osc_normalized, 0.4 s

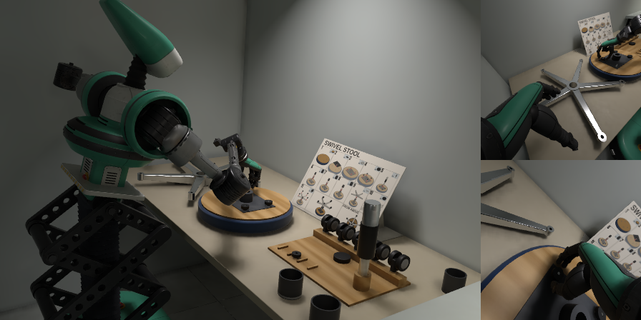R 570 46 89, 0 2 -100, 98 18 0, 37, tips 15 21 124, 23 73 126, 6 73 125, -10 41 63, -22 39 59. L 371 524 229, -15 -46 -88, -96 29 0, 96, tips 15 12 123, 21 -106 124, 4 -106 125, -12 -107 122, -28 -104 102. Base. Camera -478 -1505 761, 52 80 -29, 84 -53 5

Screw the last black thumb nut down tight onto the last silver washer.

[0.011, -0.205, 0.468, -0.010, 0.003, -0.036, 0.23, 0.000, 0.000, 0.000, 0.000, 0.000, 0.000, 0.000, 0.000, 0.000, 0.000, -0.006, 0.009, 0.000, 0.000, 0.000, 0.000, 0.000, 0.000, 0.000, 0.000, 0.000, -1.00, 0.000, 0.000, 0.000, 0.000, 0.000, 0.000, 0.000, 0.000, 0.000, 0.000, 0.000, 0.000, 0.000, 0.000, 0.000, 0.000, 0.000, 0.000]
